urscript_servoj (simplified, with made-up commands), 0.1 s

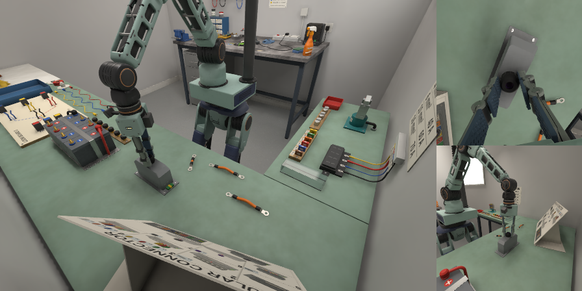R joints -15 36 -4 97 3 48 -118, 535 109 961, -1 0 -100, -79 -62 1, 33. Torso joints 406. Base. Camera 779 624 1406, -60 -50 -62, -61 79 -4
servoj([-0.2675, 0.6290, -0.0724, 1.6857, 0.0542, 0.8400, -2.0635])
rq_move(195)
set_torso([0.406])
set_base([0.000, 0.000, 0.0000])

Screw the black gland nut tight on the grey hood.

servoj([-0.3286, 0.6364, -0.1572, 1.6803, 0.1277, 0.8459, -1.7187])
rq_move(211)
